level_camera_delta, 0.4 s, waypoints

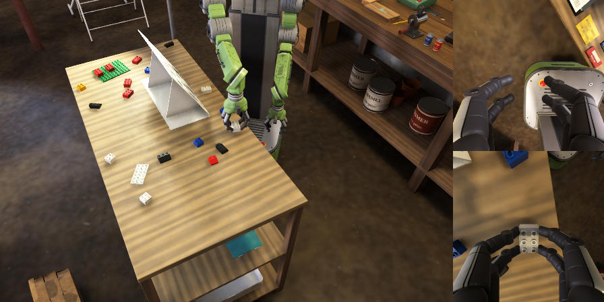R 21 1023 1107, 0 100 0, 98 0 22, 25, tips 18 -19 146, 18 22 146, -18 21 146, -18 -20 146. L 248 1362 1439, 0 100 0, -97 0 26, 49, tips 18 33 146, 18 -33 146, -18 -33 146, -18 33 146. Base. Camera 1865, -1 73 68, 100 2 0

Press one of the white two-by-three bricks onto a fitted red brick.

R426417497500494500485t500528486i500461479m500461478r500539478 L500500500500500500501t500500500i500499500m500499500r500501500 B500500500
